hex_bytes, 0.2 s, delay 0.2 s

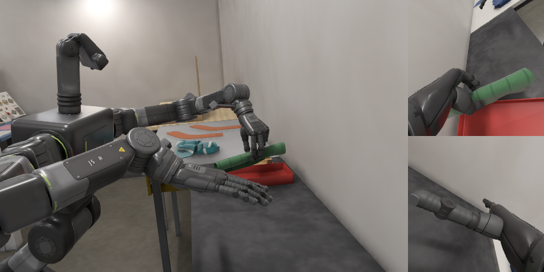R 15 326 630, 30 95 -3, 95 -30 -12, 96, tips 122 2 29, 26 144 97, 5 145 109, -17 138 105, -40 123 85. L 133 331 1043, 0 100 -1, -42 1 91, 23, tips 17 -23 125, 26 -61 126, 7 -63 126, -10 -43 56, -22 -42 51. Base. Camera 1269, -2 24 97, 100 9 0

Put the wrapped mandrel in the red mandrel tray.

80080080080080080000080080080080080080080080080080080080080080080082D92D86D8068049B3EA9800800800800800800800800800800800800800800800800800800
